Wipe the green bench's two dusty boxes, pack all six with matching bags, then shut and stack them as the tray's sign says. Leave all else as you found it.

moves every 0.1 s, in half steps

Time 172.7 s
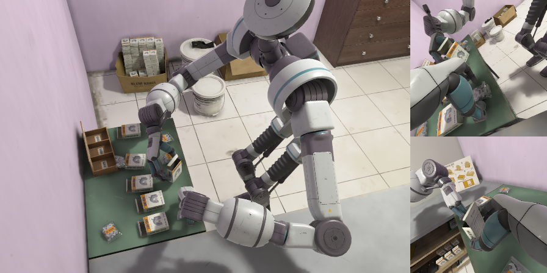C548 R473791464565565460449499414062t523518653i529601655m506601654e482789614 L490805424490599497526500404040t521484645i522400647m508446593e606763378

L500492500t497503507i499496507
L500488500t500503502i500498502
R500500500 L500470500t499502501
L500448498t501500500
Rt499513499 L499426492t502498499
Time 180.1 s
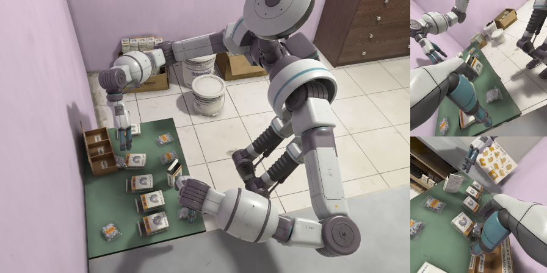C548 R421776494492600498526500404086t521505654i530611655m506611654e458756617 L489782420491600497527499404119t522513652i529370654m505370655e604745370

Le505444483
Le503448485
Le502452487
Le502458489
Le500456490
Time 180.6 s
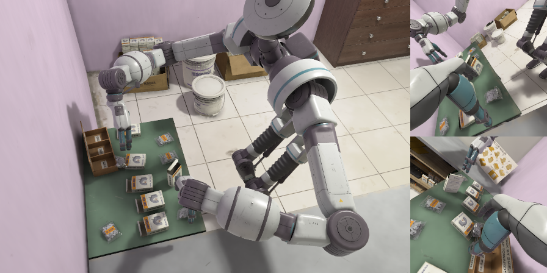C548 R421776494492600498526500404086t521505654i530611655m506611654e458756617 L489782420490600497527500404119t522513652i529370654m505370655e604732366

hold
hold
hold
hold
L505498517501512516500t499493502i500502501m500503500
L511498535504524532500t499489501i500506501m500506500
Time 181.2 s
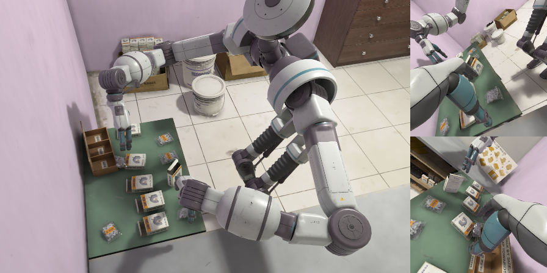C548 R421776494492600498526500404086t521505654i530611655m506611654e458756617 L489782421487599498524501403119t522512652i529371654m505370655e605728365

L517498550507536546500t500487501i500509501m500509500
L521498555508540553500t500490500i500509500m500510500
L521500559507542558500t500497500i500509500m500511500
L517500558507544558500t500498500i500504500m500505500
L515502558509544557500i501504500m500504500
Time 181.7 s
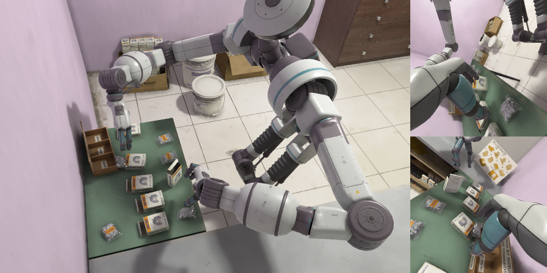C548 R422776494492600498526500404086t521505654i530611655m506611654e458757617 L492781436447584514487509401094t521499653i529385655m506385655e617718365

L515504556508544555500t500495500i500501500m500499500
L513508557508542555500t500499500m500501500e507504503
L504514556506540552500t500498500i500501500e494526501
L487532549505528538500t500501500m500502500e480562504
L474544537502516522500t500501500e473586509
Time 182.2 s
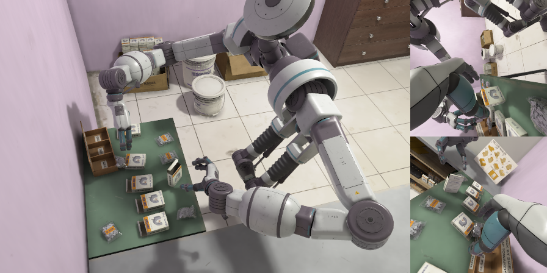C548 R422776494492600498526500404086t521505654i530611655m506611654e458757617 L493783451425553540453501412089t522496653i530387655m506386655e618722366

L477534521e481562508
L491514508500502502500
hold
hold
hold
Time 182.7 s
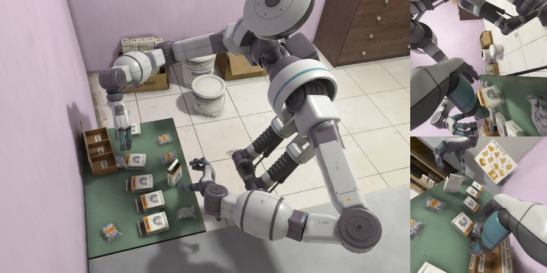C548 R422776494492600498526500404086t521505654i530611655m506611654e458756617 L490787454425550543450500413090t521497653i530387655m506387655e615730367

hold
hold
L500500498
hold
L500500498
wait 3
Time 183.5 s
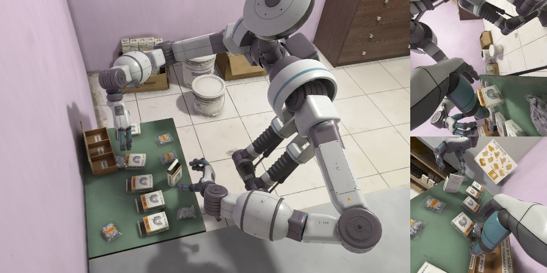C548 R421776494492600498526500404086t521505654i530611655m506611654e458756617 L490787454425550543450500413090t521497653i530387655m506387655e615730367

L485512509t500497500i500503500m500503500
L471524518t500499500i500501500m500501500
L462534523t500494500i500504500m500502499
L461534522t500498500i500502500m500502500
L464532523t500497500i500502500
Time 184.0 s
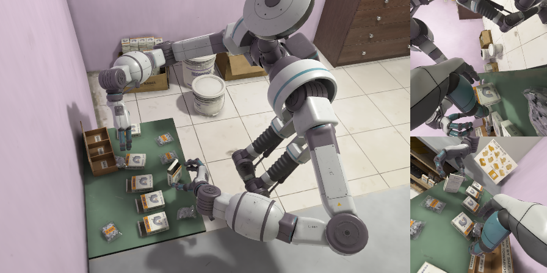C548 R421776494492600498526500404086t521505654i530611655m506611654e458756617 L483793458425550543450500413082t522493653i530390655m506389654e609742369

L467528520t500493500i500505500m500504500
L480516514t500501500i500501500m500501500
Li500499500
L500500500
Lt500499500i500502500m500502500
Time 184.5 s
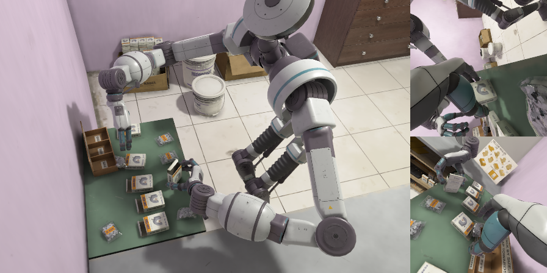C548 R421776494492600498526500404086t521505654i530611655m506611654e458756617 L479797460425550543450500413081t521493653i530391655m506391654e605748371

Lt500494500i500506500m500506500
Lt500491500i500509500m500509500
Lt500489500i500511500m500510500
Lt500490500i500510500m500510500
Lt500499500i500501500m500500499
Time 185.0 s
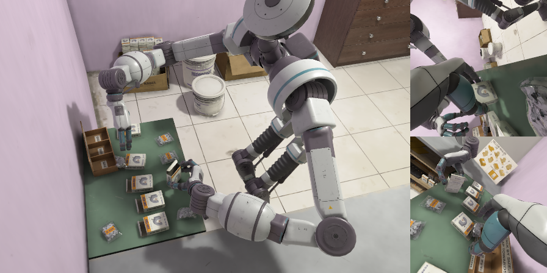C548 R421776494492600498526500404086t521505654i530611655m506611654e458756617 L479797460425550543450500413064t521486654i530401655m506401655e605748371

Lt500493499i500502499m500499499
Lt501487499i500504499m500501499
Lt501488499i500506500
Lt501487499i500510500m500507500
hold
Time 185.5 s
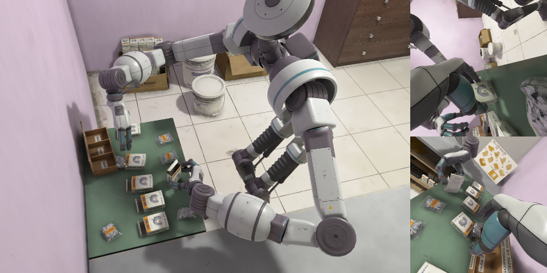C548 R421776494492600498526500404086t521505654i530611655m506611654e458756617 L479797460425550543450500413063t522483653i530401655m506400654e605748371

Lt500488499i500510499
Lt500487499
hold
L500480500
L500446500500500498500e498468488
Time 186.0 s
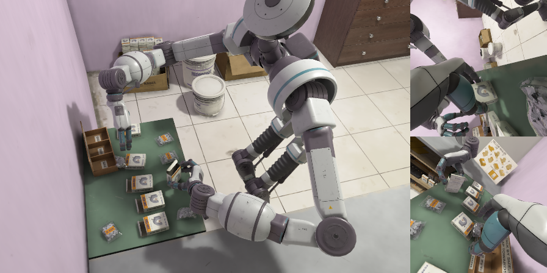C548 R421776494492600498526500404086t521505654i530611655m506611654e458757617 L479796460425550543450500413062t522484653i530402655m506401655e605748371

L498432500498496488500
R500500500 L496448501496490476500
L494476503496486466500
L494490503497486462500
L493496503497486460500
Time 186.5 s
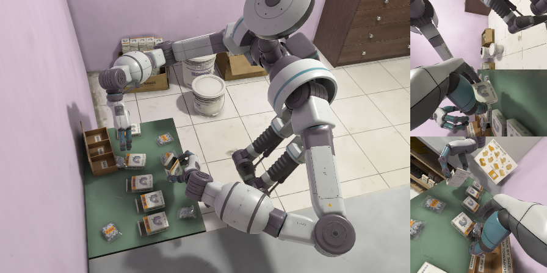C548 R421776494492600498526500404086t521505654i530611655m506611654e458756617 L478786460434566535459507409062t522484653i530402655m506401655e599742368

L493496503495486462500
L493498503495486462500
L493498503495486462500
L492500501495484460500
L492498501495484460500
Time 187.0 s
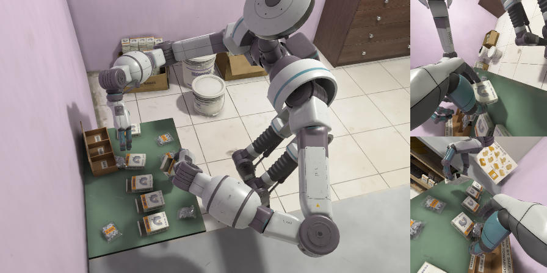C548 R421776494492600498526500404086t521505654i530611655m506611654e458756617 L477786461456586525474514404062t522484653i530402655m506401655e588743369

L492500501495486460500e448500504
L490500502495486462500
L490500502495484462500
L493502503495484462500
L490500502495486462500
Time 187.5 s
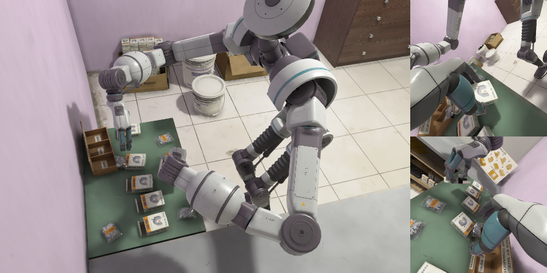C548 R421776494492600498526500404086t521505654i530611655m506611654e458756617 L477787461485597517493516402062t522484653i530402655m506401655e575744371

L490502502495486462500
L490502502495484462500
L492502501495484462500
L492504501495486462500
L490504502495486462500e452498513
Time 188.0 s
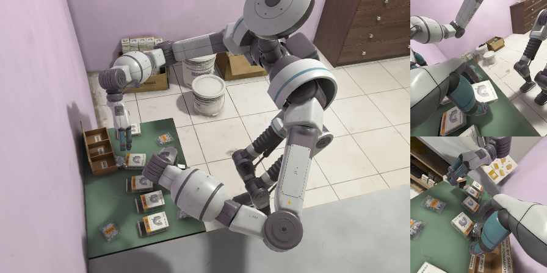C548 R421776494492600498526500404086t521505654i530611655m506611654e458756617 L476787461516598513510511401062t522484653i530402655m506401655e562746374

L490506502495486460500
L490504500495484462500
L492514500496486466500
L494532499496488470500
L496550501496492478500
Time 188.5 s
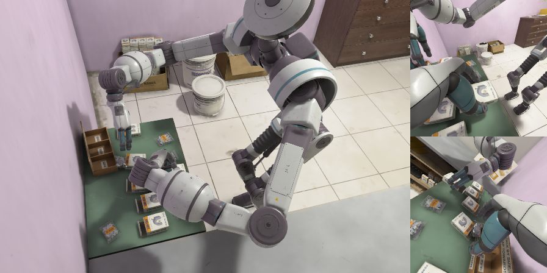C548 R421776494492600498526500404086t521505654i530611655m506611654e458756617 L475791461544589513524502403062t522484653i530402655m506401655e553747378

L498560500498496490500
L500552500
L500526500500500500500
L500506500e498496498
hold
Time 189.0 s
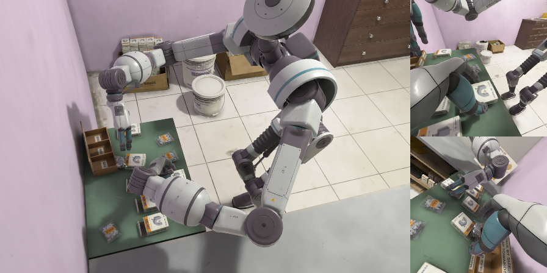C548 R421776494492600498526500404086t521505654i530611655m506611654e458756617 L475800461549586513526500403062t522484653i530402655m506401655e552751380

hold
hold
hold
L500514500
L498524500t500490499i500506499m500504499
L500522500t500497500i500502500m500501500
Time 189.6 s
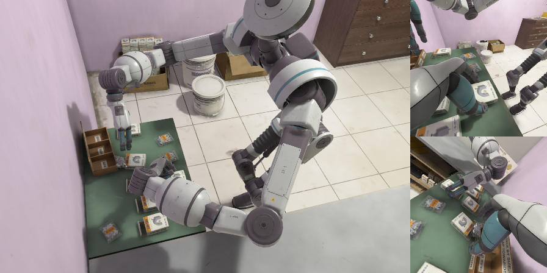C548 R421776494492600498526500404086t521505654i530611655m506611654e458756617 L475802461548587513526500403062t522484653i530402655m506401655e552751380

Lt500501500i500499500m500499500
hold
L500506500t499500500i500499500m500498500
Lt499500500i500499500
Lt500502500i500497500m499495501
